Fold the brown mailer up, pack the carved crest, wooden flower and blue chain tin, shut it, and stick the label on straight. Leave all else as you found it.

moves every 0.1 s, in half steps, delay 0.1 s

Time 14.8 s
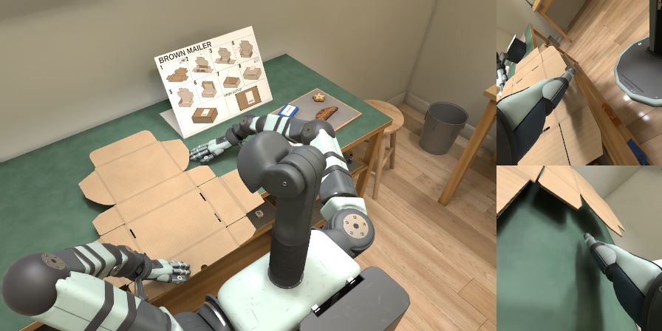C544 R473744506482598498402482493025t547587562i522621581m503629586r485622582e551675462 L447741384489599489427485433024t547413563i522382584m504371586r486380584e424637328

R442502464501494506500 L500500500500500500500r500497495
R447502467499496506500 Li500501500r500498495
R466502477499498504500 L502496500r499498495
L502488498
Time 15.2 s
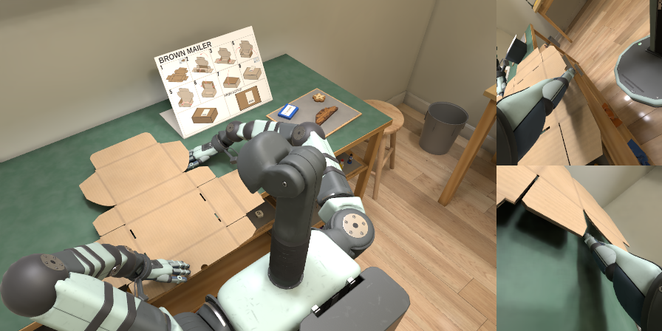C544 R461745498479598497403478490025t547587562i522621581m503629586r485622582e544677461 L447741384490599489427485433024t547413563i522382585m504371585r486378582e423637328

Rm500501499 L502478498504496497500i500496495r499499499
L500472500509494493500r500501502
Rm500501498 L490472512514492488500
Rm501500500 L477478525516490486500
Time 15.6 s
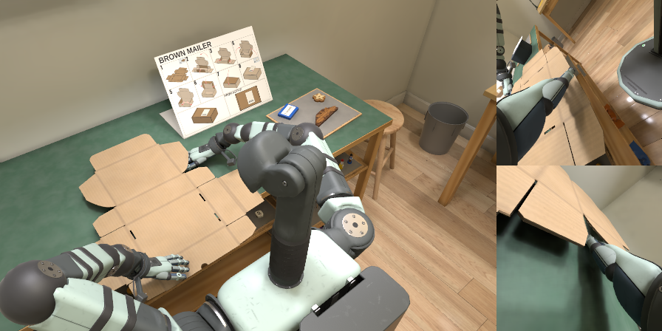C544 R459745497478597497403477490026t547587562i522621581m503630585r485622582e544677461 L447737384492599492428489431024t547413563i522383586m504371585r485377580e424637323

Rm501500499 L460484548520488481500r500500501
Rm501499501 L451494564521486479500r500500501
L450514574522484483500e454560519
Rm500499501 L458532573518482487500
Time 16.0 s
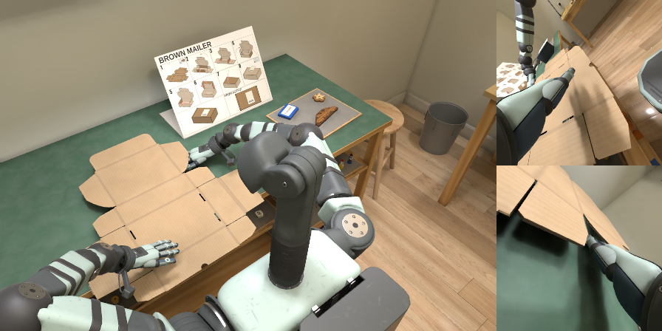C544 R459745497478597497403477490026t547587562i522621581m504629585r485622582e544677461 L440734394506600506434508425024t547413563i522382585m504371585r485378582e418644319

L471544555513484490500
Rm499499500 L484546533509490495500
L494548515
Rm499499501 L499546504502498500500
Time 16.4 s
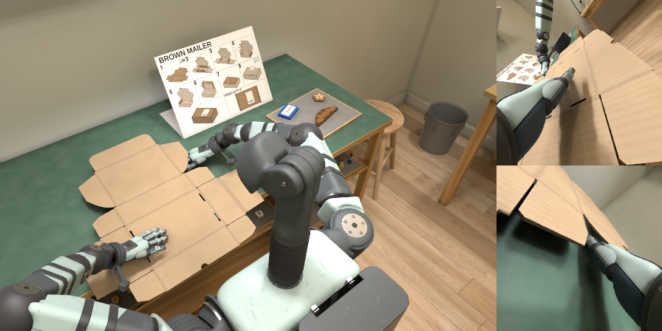C544 R459745497478597497403478490025t547587562i522621581m504628586r485622582e544677461 L433742406512598517443521420024t547413563i522382584m504371585r485378582e411655326

Ri501500500m500500501 L502534498r500501501
Li500503503
Rm500501500 Li501504504r500503504
Li501504504
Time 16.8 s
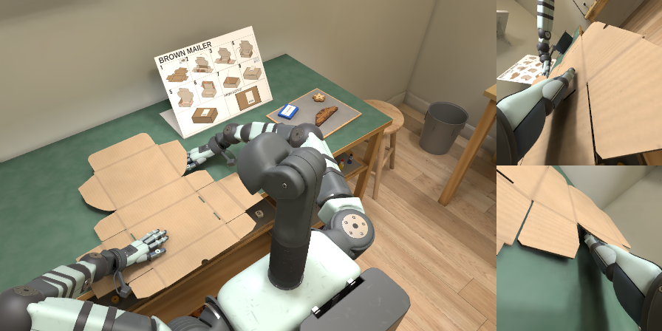C544 R459745497478597497403478490025t547587562i522621582m503628586r485622582e544677461 L432747407514597522444526421028t547413563i522377579m504367581r485376579e408660327

R497498496501498504500i500500499 Li501504504m499505506r499504505
R484500474498490516500i500500499 Li500504504
R471504452496482529500i500501498 Li500505504m499506507
R460498447495478533500t501500500i500501497 Li501505504m499506507r499504505
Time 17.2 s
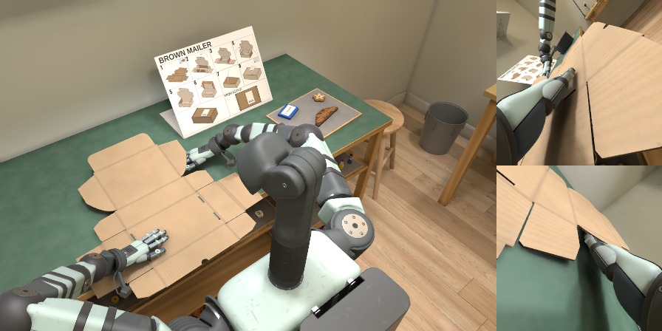C544 R458745495473596496405473487025t546587562i522619583m503629586r485622582e544679461 L432747408514596522444526421028t547413563i522378579m504368581r485376579e408660327

R455488456493478533500i500502496 Li501503501r500505505
R460476461492478529500t504500498i501502496 Li501505503m499506508
R475466469495480525500t506499498i501502495 Li500504502m499507508r499505506
R491456465498478516500t507500496i501503494 Li499501499r499506507
